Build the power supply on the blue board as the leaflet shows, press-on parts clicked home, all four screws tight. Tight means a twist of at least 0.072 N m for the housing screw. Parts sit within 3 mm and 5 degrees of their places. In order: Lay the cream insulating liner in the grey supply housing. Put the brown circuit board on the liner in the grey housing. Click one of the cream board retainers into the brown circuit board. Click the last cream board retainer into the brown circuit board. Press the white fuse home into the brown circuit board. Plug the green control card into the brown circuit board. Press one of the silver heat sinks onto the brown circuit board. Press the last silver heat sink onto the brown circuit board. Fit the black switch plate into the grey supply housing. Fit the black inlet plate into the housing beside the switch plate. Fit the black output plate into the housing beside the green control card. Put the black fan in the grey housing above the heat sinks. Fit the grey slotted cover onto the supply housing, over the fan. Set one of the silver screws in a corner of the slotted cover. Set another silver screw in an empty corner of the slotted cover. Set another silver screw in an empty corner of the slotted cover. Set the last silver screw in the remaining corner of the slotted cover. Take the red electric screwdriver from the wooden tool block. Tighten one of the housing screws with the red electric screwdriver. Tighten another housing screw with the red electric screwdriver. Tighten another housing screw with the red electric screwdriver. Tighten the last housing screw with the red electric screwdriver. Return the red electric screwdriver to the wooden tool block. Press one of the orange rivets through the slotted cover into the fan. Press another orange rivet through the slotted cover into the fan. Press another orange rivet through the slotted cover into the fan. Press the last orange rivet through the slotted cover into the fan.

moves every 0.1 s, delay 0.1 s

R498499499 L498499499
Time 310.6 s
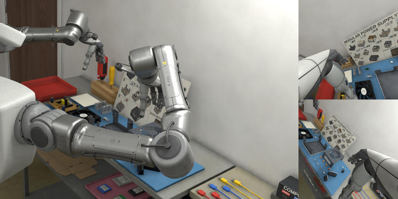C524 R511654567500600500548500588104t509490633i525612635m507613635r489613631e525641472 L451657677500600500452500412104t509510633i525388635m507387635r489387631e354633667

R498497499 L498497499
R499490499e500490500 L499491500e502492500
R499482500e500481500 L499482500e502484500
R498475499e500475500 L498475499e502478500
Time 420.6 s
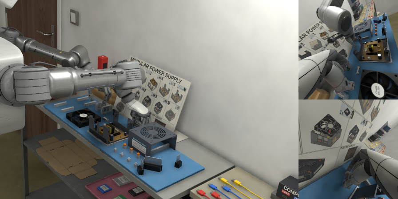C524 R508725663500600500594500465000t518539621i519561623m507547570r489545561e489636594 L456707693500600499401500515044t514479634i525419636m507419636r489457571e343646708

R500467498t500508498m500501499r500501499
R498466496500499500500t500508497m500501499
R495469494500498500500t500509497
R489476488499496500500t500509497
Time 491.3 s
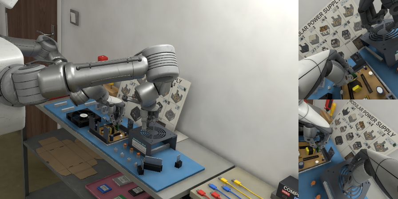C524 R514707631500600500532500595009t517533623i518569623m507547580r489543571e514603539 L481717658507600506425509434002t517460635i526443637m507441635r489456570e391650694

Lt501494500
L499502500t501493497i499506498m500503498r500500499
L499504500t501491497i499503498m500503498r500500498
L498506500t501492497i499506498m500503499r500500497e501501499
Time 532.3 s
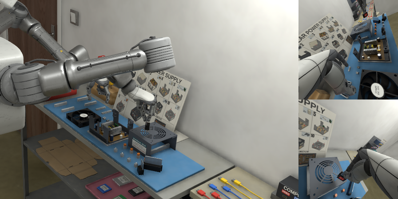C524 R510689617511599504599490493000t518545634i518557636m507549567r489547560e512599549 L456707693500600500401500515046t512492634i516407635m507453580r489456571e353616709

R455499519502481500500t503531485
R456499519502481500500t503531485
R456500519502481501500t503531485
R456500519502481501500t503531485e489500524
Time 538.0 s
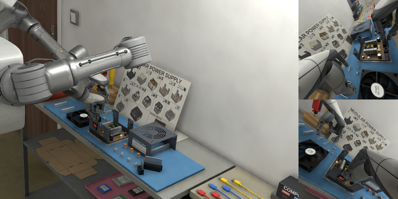C524 R458708645511599507576487563000t518545634i518557636m507549567r489547560e494613589 L456707693500600500401500515046t512492634i516407635m507453580r489456571e353616709

R500508498t503531486
R500504498t503531485
Rt503531485
Rt503530485
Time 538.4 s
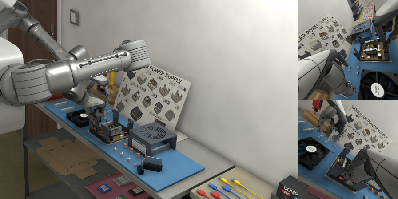C524 R458712645511599507576487563000t518545634i518557636m507549567r489547560e494615590 L456707693500600500401500515046t512492634i516407635m507453580r489456571e353616709

Rt503530486
Rt502523490i504475488
Rt500508497i501491497
Rt500499500i499500500
Ri500501500
hold
Rt500499500i500500499
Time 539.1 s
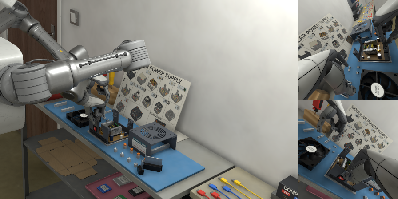C524 R458712645512599507576487563000t517543635i518559636m507549567r489547560e494615590 L456707693500600500401500515046t512492634i516407635m507453580r489456571e353616709

Rt500497499i500502499
Rt499493499i499506499m500499503r500498503
Rt499492499i499509499m500499505r500497507
Rt499495500i499506500m500499508r500497507
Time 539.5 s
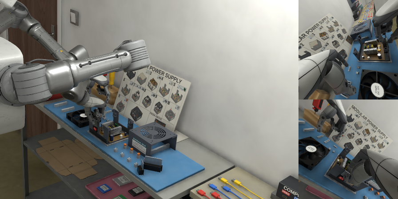C524 R459712645512599507576487563000t517538634i518562635m507548569r489546562e494615590 L456707693500600500401500515046t512492634i516407635m507453580r489456571e353616709

R500498499i499502501m500500505r500499506
R500492499m500501504r500499504
R500484498m500500502r500500503
R500474498m500500502
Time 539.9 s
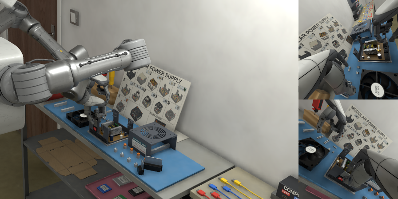C524 R459710645512599507576487563006t516535634i517566636m507548576r489543570e494614589 L456707693500600500401500515046t512492634i516407635m507453580r489456571e353616709

R499469498m500500502r500500501
R500478499m500500502
R500492499m500500502
hold
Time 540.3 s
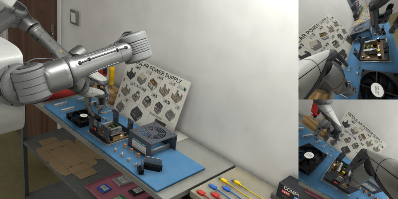C524 R458701645512599507576486563006t516535634i517566636m507548578r489543571e495607587 L456707693500600500401500515046t512492634i516407635m507453580r489456571e353616709

Rm500499501
R502499496t500499500i500502499m500499501
R513500482500503500500
R527501468500507501500i500502500
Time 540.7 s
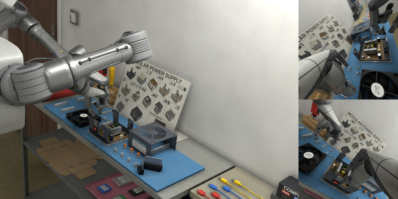C524 R459701644512599507576487563006t516535634i517566635m507547580r489543571e495607587 L456707693500600500401500515046t512492634i516407635m507453580r489456571e353616709

R534502460500508501500
R536501459500508500500
R535501460500508500500
R534501460500509500500
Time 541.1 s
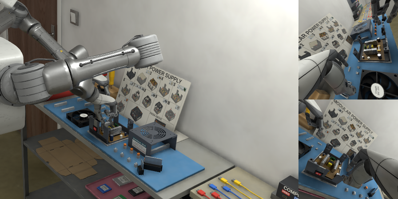C524 R473701628511599506583487554007t516534634i517568636m507547580r489543571e504605574 L456707693500600500401500515046t512492634i516407635m507453580r489456571e353616709

R533501461500509500500e517495462
R534501460500508500500e515495459
R534501460500508500500e514495457
R535501460500508500500
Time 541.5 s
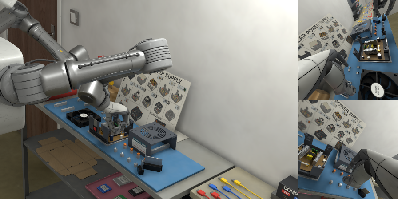C524 R487702611511599505589487544007t516534634i517568636m507547580r489543571e511603557 L456707693500600500401500515046t512492634i516407635m507453580r489456571e353616709

R534502461499508500500
R534502460499509500500
R534501460500509500500
R533501462500508500500
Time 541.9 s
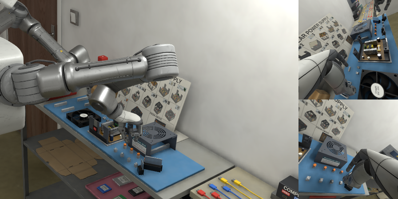C524 R500703594511599504594488532007t516534634i517568636m507547580r489543571e514602536 L456707693500600500401500515046t512492634i516407635m507453580r489456571e353616709

R527505468500506500500
R519510477500505499500e501503480
R510517488500503499500e502510498
R503521495e503515508
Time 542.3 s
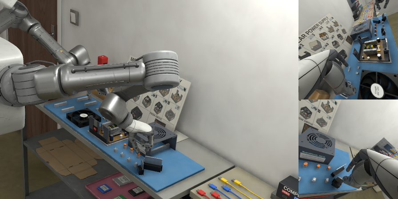C524 R511706582512599503596488524007t516534634i517568636m507547580r489543571e514602520 L456707692500600500401500515046t512492634i516407635m507453580r489456571e353616709

R500515499
hold
hold
hold
